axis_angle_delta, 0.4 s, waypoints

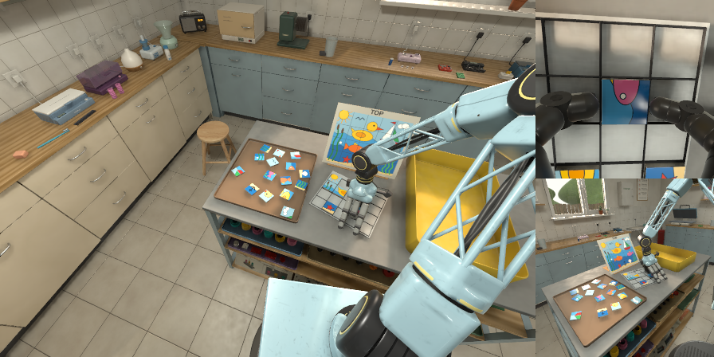R 551 -113 21, -18 -18 -97, -87 49 7, 49, tips 0 -38 159, 30 122 160, 0 35 161, -30 123 159. Base. Camera 16 213 844, 62 9 -78, 14 -99 0

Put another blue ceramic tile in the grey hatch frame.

position: 0.4 4.9 3.2; rotation: 0.00 -0.01 -1.00 11.7; gripper: 5.0; thumb: 0.0 0.0 0.0; index: 0.0 0.2 -0.2; middle: 0.0 0.0 0.0; ring: 0.0 0.1 -0.1
base: 0.0 0.0 0.0
